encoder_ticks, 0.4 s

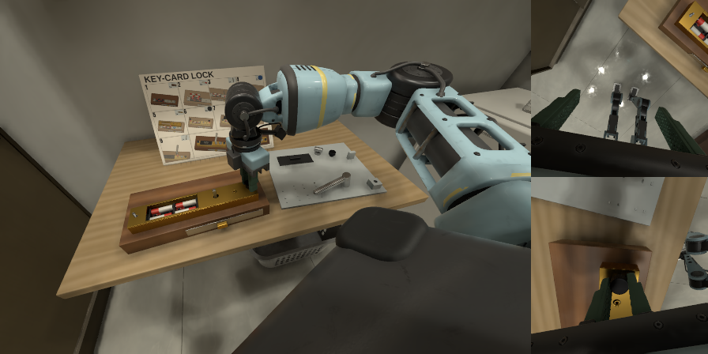R joints 132 51 -100 108 -84 86 150, 498 -254 90, 0 0 -100, -100 6 0, 24. L joints 154 39 -89 113 -58 100 -104, 404 154 283, 0 0 -100, 0 -100 0, 110. Torso joints 344. Base. Head -40 43. Camera 198 -54 450, 55 -47 -69, -65 -76 0
3553,2632,910,3282,1092,3029,3750,24,3798,2496,1036,3330,1386,3182,869,110,344,0,0,2048,1587,2540

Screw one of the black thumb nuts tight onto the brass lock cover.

3562,2632,909,3281,1097,3033,3535,36,3802,2495,1038,3327,1389,3185,868,110,341,0,0,2048,1588,2540
